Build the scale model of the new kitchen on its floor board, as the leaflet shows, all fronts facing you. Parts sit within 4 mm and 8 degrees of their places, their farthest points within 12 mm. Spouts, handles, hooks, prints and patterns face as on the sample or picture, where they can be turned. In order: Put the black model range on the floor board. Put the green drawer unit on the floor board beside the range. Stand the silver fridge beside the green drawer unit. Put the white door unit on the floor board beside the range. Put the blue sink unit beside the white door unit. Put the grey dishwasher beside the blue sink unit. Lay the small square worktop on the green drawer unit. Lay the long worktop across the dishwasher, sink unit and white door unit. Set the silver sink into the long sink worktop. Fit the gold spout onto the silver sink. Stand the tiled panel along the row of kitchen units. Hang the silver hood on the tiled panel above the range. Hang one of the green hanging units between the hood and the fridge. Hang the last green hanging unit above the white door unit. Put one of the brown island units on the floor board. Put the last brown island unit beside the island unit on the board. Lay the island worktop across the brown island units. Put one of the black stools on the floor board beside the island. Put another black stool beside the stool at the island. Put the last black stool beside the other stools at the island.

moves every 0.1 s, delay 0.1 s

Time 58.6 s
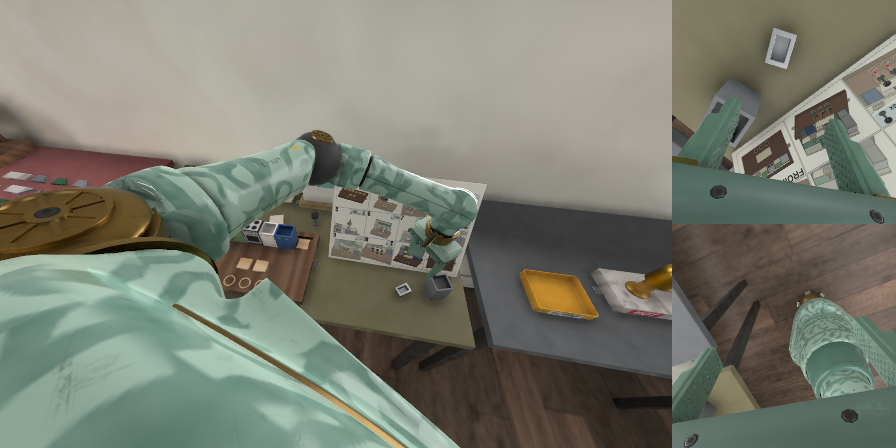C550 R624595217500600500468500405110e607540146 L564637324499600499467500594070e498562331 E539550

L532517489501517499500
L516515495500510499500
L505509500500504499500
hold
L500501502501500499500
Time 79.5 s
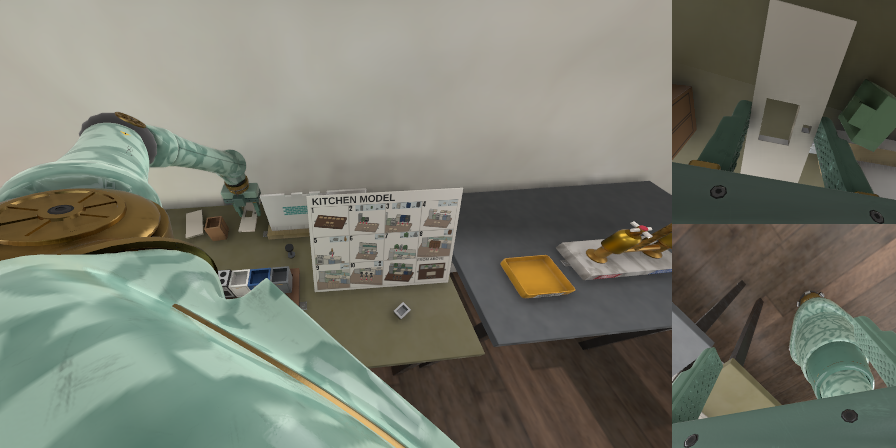C550 R624595217500600500468500405110e607540146 L423649386500600500599500511052e405547333 E539550

L501452456499482499500
L506453454499481499500
L515456458499481500500e471493461
L524458465499482500500e482497473
L536460477499482500500e493499490
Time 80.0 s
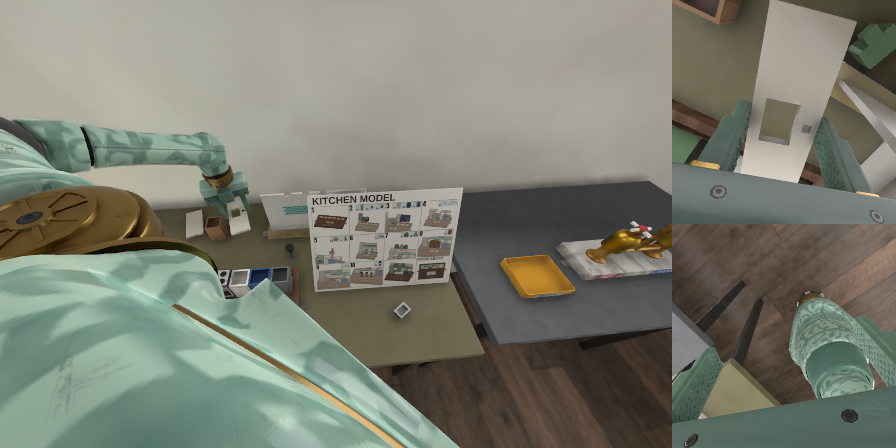C550 R624595217500600500468500405110e607540146 L428624365501600501590499543052e386540313 E539550

L545463486499483500500
L550468495499486500500
L549474500500488500500
L538483502500492500500
L525491502500496500500
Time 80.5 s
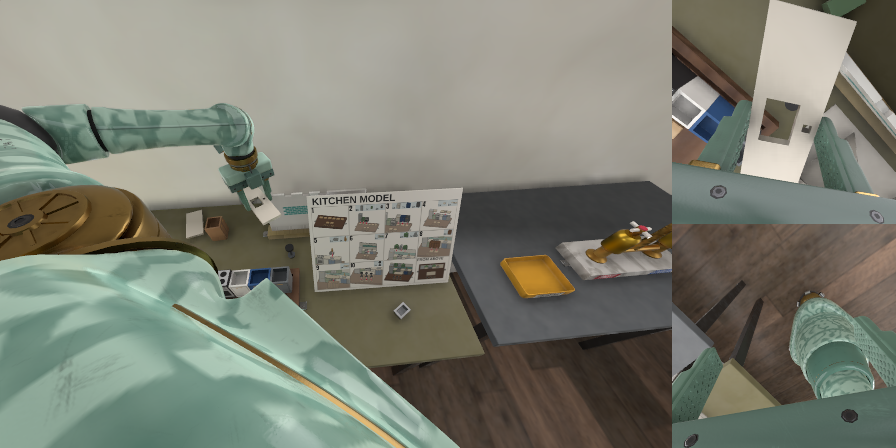C550 R624595217500600500468500405110e607540146 L451609361500600500578500563052e392540321 E539550

L511496501
L503499500
hold
hold
B500500501
B498502510
